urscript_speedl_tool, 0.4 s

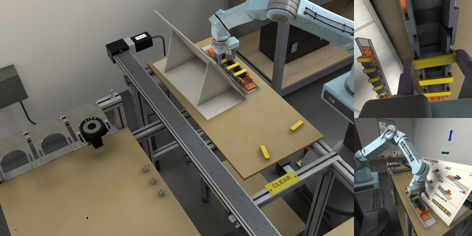R 99 1229 1477, -1 100 -2, 87 2 49, 58. Base. Camera 1272, -5 73 68, 100 7 0

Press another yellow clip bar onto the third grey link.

speedl(in_tool([0.001, 0.001, 0.022, -0.02, 0.00, 0.00]), a=5)
rq_move(83)
set_base([0.000, 0.000, 0.000])
